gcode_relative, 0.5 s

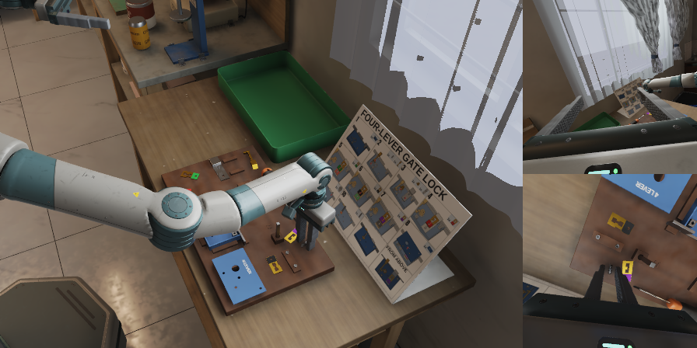R 613 -682 37, 0 0 -100, 11 99 0, 24. L 557 -101 512, 56 -83 -7, -83 -55 -12, 128. Base. Camera -52 -1135 1125, 51 47 -72, 67 -74 0

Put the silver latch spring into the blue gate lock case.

T1 G91 G1 X0.2 Y-0.3 Z-0.6 A-0.3 B-0.3 C0.0 S0.5
